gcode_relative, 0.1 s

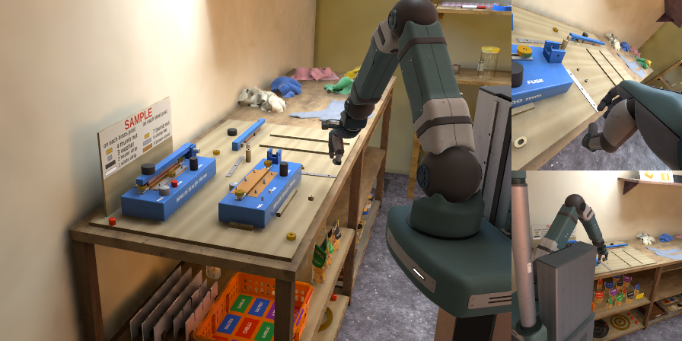R 88 -584 101, 9 -1 -100, -10 -99 0, 16, tips 17 25 106, 17 69 107, 6 43 74. Base. Camera 618 916 701, -18 -91 -37, -98 19 1

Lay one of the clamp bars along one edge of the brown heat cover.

G91 G1 X6.5 Y-18.4 Z-7.6 A-0.5 B-2.3 C-3.0 S12.5
M100 (thumb) 0.1 2.7 -1.2
M100 (index) 0.1 -2.7 -1.2
M100 (middle) 0.0 -1.0 -1.2
